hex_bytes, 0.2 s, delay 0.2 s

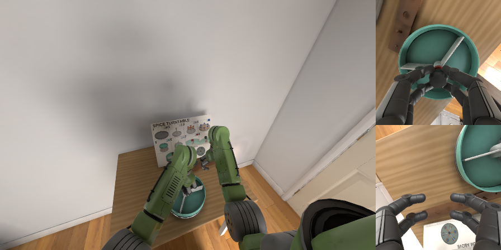R 139 633 420, 0 100 0, -100 0 -4, 42, tips 19 -29 130, 18 29 131, -18 29 131, -18 -29 131. L -13 639 308, 0 100 0, 75 0 -66, 13, tips 20 14 145, 18 -15 146, -18 -15 145, -18 16 145. Base. Camera 751, 0 61 79, 100 0 0

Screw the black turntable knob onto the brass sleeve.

800800800800800800A9F8008008008008008008008008008008008008037FD8027F48057F4B607FF82B8078007E18068007DC80780082D806800800800
